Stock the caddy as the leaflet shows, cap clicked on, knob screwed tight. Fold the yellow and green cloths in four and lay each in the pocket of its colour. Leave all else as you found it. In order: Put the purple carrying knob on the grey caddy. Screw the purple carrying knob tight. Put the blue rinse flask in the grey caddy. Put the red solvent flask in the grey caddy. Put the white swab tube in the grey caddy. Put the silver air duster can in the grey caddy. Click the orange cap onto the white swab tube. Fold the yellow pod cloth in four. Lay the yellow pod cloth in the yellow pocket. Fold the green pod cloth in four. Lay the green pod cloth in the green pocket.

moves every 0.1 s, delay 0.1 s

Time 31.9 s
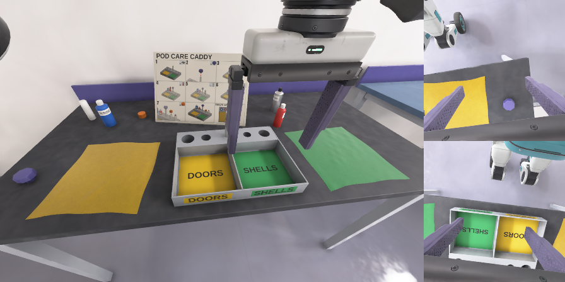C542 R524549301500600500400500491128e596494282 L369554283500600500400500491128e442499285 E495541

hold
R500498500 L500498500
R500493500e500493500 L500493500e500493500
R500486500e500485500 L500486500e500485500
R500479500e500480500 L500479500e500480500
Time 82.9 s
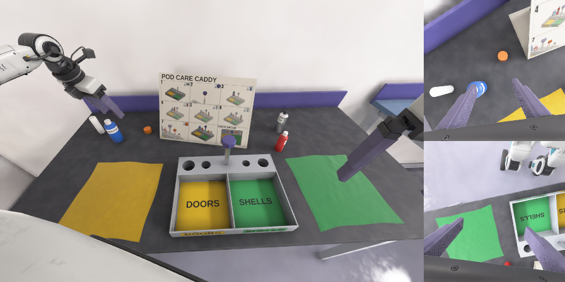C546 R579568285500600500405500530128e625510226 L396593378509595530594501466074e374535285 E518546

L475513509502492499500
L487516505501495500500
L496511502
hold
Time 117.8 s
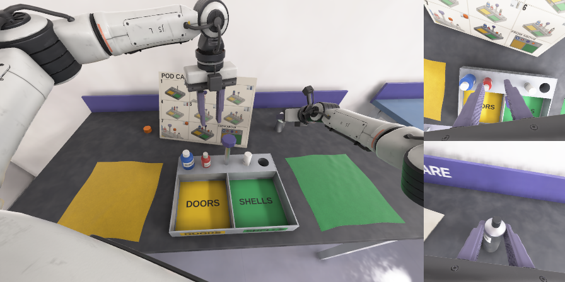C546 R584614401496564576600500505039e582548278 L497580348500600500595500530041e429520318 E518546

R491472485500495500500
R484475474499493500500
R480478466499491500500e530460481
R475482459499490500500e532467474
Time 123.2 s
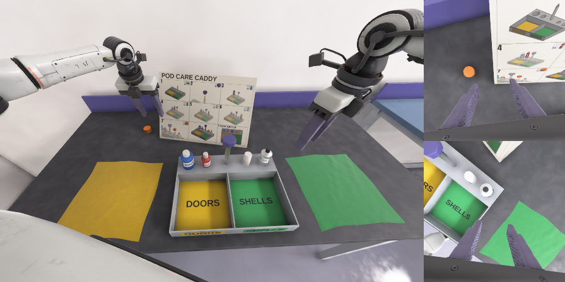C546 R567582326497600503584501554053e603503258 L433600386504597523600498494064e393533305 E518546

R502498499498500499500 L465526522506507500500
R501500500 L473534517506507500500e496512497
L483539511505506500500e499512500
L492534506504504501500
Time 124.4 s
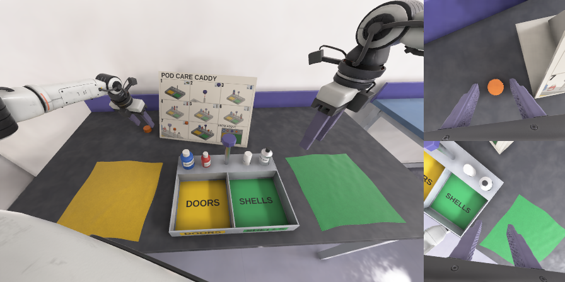C546 R569580325500600499584501554053e601503259 L416625397507594533598500479064e392542304 E518546

L501517500
L501510500
L500503500
hold
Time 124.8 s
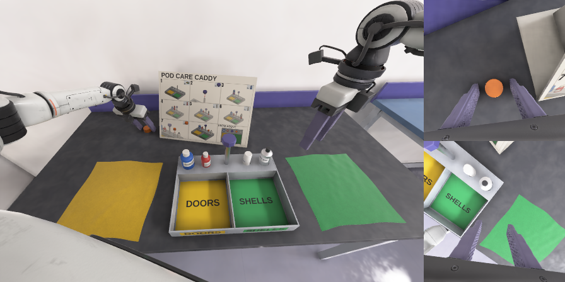C546 R569580325500600499584501554053e601503259 L416631397508594533598500479064e393545305 E518546

L500499500500500500462
hold
L500500500
hold
hold
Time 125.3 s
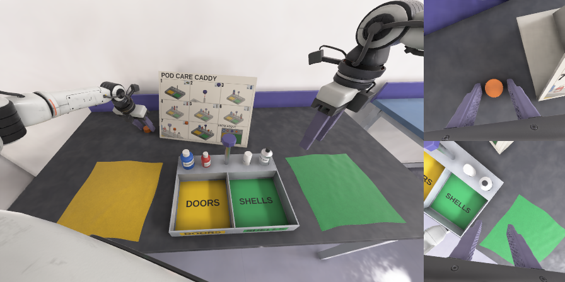C546 R569580325500600499584501554053e601503259 L416631397508594533598500479043e393545305 E518546

hold
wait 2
L500488500500501500500
L501475499500504500500
L506461497500508500500
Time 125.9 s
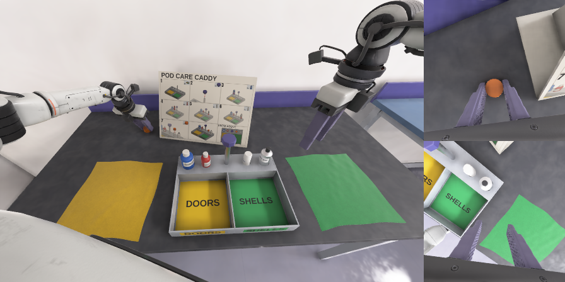C546 R569580325500600499584501554053e601503258 L416629397508594533598500478035e393544305 E518546

L513454494500511500500
L522453490499512500500
L530458485499512500500
L538466481499513500500
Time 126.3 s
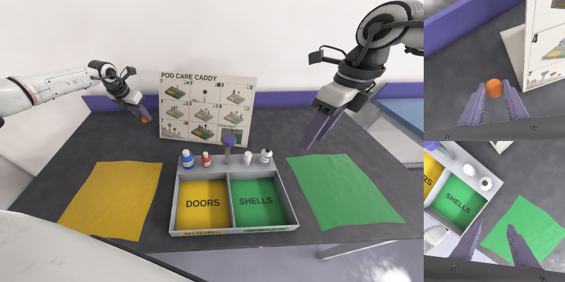C546 R569580325500600499584501554053e601503259 L422610395513594532593500464035e389538302 E518546

L544474478499513500500
L547481476499513500500e502491501
L549485476500513499500e504490503
L549486475499512499500e507492505
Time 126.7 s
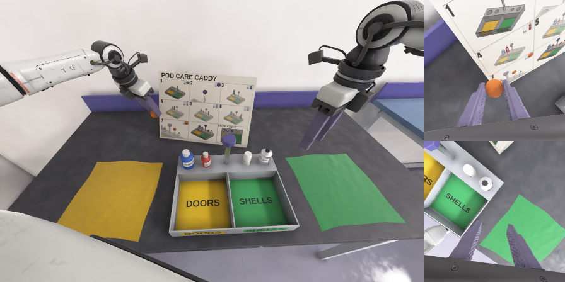C546 R569580325500600499584501554053e601503259 L440598385518594529585500447035e388534302 E518546

Re499498499 L549486475499512500500
L549486475499513500500
L549486475500513499500
L549487475500513499500
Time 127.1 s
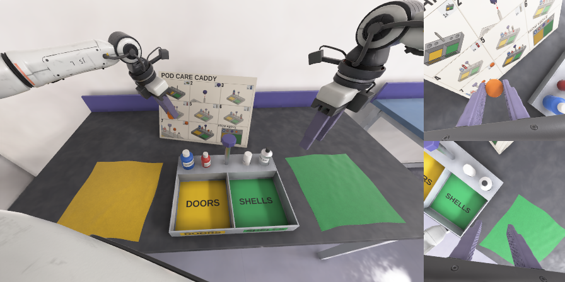C546 R569580325500600499584501554053e601502259 L462592375523594525573500432035e393530305 E518546

L549486476500513500500
L549486475499512500500
L549485475499512499500
L548485475500513499500
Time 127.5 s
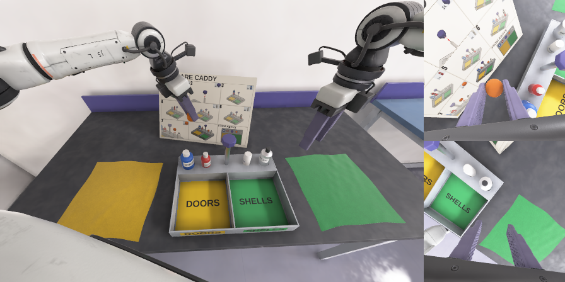C546 R569580325500600499584501554053e601502259 L486585362528594519557500418035e404527312 E518546

L548486475500513500500
L548487475500513500500
L549488476500512499500
L549494475500512499500
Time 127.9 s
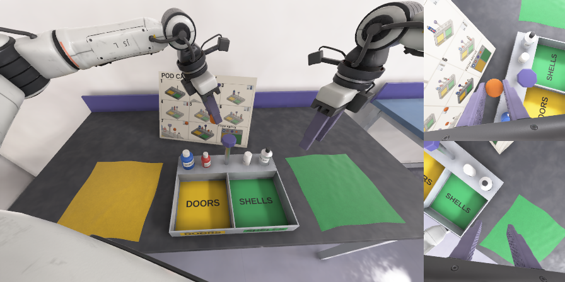C546 R569580325500600499584501554053e601502259 L504580353531594514542500409035e414525316 E518546

L548502475500513500500e538496508
L543517478500513500500e532503506
L535531482500512499500
L523543487500512499500
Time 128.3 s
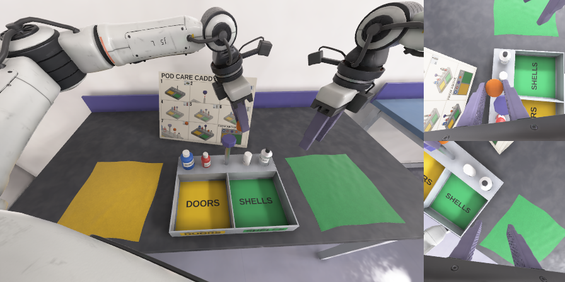C546 R569580325500600499584501554053e601502259 L525581342532594508523500403035e430524320 E518546

L513547492500511499500
L505541496500509499500
L501529499500506500500
L500515500
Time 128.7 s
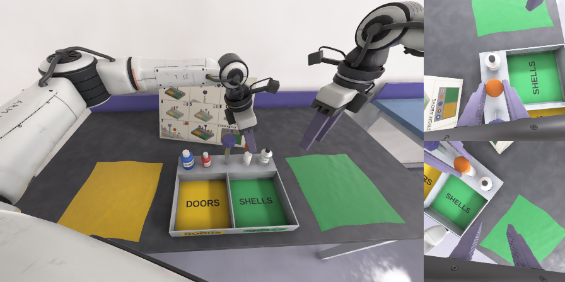C546 R569580325500600499584501554053e601502258 L532600338534594502507499400035e436534321 E518546

hold
hold
hold
hold
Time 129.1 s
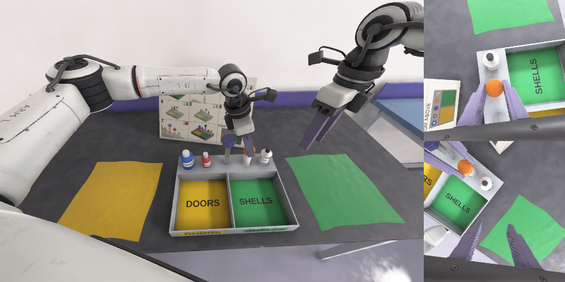C546 R569580325500600499584501554053e601502259 L532603338534594501505499400035e436536321 E518546

L500502501
L500504501501500499500
L500506500
L500506500
L500506500
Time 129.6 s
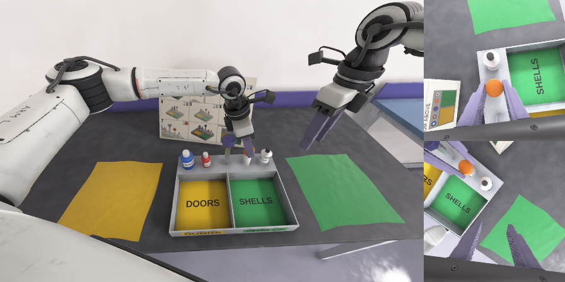C546 R569580325500600499584501554053e601502259 L532605338535594502505500400035e436537321 E518546

L500505500
L500505500
L500505500
L500505500
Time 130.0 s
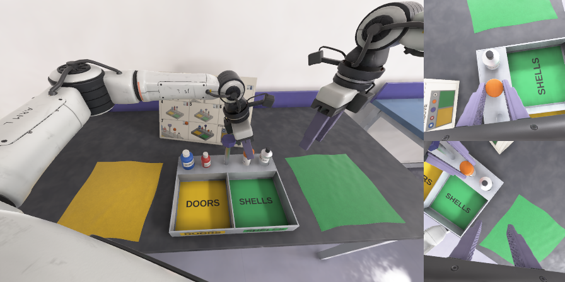C546 R569580325500600499584501554053e601502259 L532607338535594502505500400035e436538321 E518546

L500505500
L500505500
L500506500
L500506500
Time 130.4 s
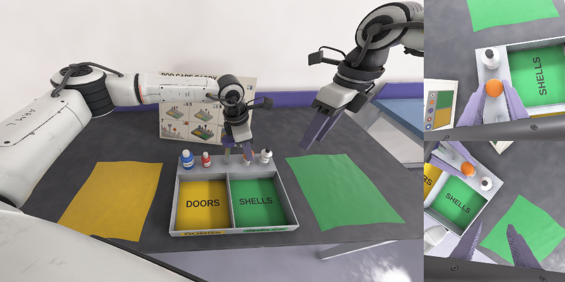C546 R569580325500600499584501554053e601502259 L532609338535594502505500400035e436539321 E518546

L500506500
L500508500
L499510499
L499510499
